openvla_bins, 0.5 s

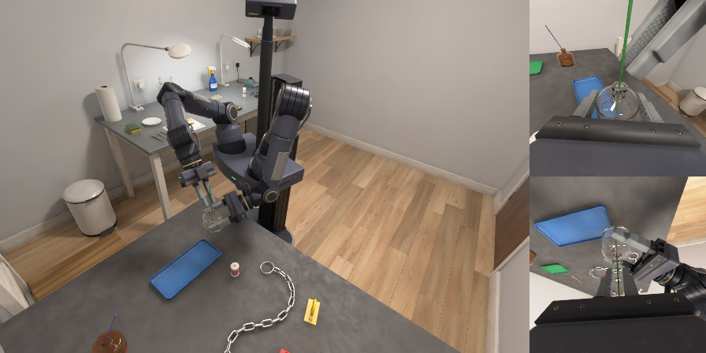R -185 81 845, 37 92 14, 72 -37 58, 17. L -187 147 878, -89 44 -11, -38 -57 73, 69. Base. Camera 774, 6 -81 -59

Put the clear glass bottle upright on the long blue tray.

124 125 130 128 128 128 50 128 128 128 128 128 128 138 128 128 128
